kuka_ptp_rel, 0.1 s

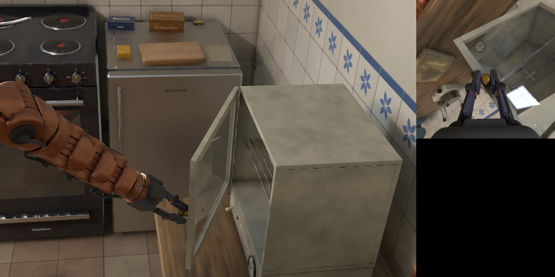R joints 18 5 11 32 57 -9 -16, 578 -272 242, 61 -45 -66, 79 28 54, 19. Torso joints 578. Camera -288 -924 1110, 71 48 -52, 59 -81 5

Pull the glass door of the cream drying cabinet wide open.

PTP_REL {A1 -3.57, A2 -0.35, A3 0.54, A4 0.34, A5 3.13, A6 -1.65, A7 1.25}
GRIP(0.2)
